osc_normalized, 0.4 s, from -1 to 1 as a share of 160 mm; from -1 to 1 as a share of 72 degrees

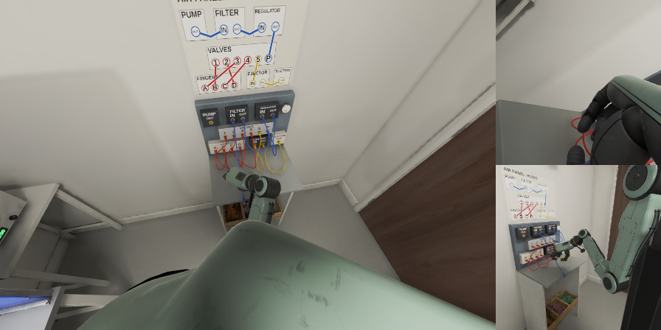R 290 -436 930, 19 -32 -93, 97 -11 24, 10, tips 22 35 129, 24 77 131, 8 52 90, -13 48 79. Base. Head -65 52. Camera 61 -68 1625, 26 -56 -79, -91 -42 0

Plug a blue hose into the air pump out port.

[-0.007, 0.011, -0.277, -0.052, 0.095, 0.189, 0.82, 0.000, 0.000, 0.000, 0.000, 0.000, 0.000, 0.000, 0.000, 0.000, 0.000, 0.000, 0.000, 0.000, 0.000, 0.000, 0.000, 0.000]
